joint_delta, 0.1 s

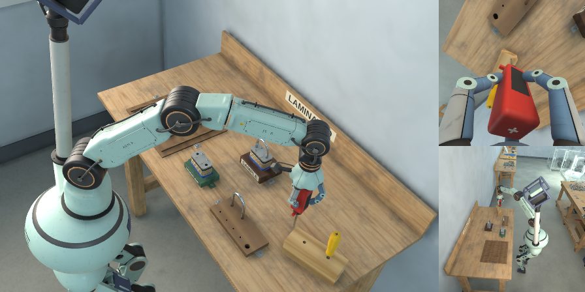R joints 28 36 57 4 78 -57, 543 -285 234, 2 -1 -100, 88 48 2, 40, tips 0 -25 146, 25 15 146, -26 15 146. Torso joints 268. Base. Camera -16 -995 1317, 26 65 -71, 94 -33 5

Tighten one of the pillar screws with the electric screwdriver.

R468420631496449562485t500529485i463480476m538478474
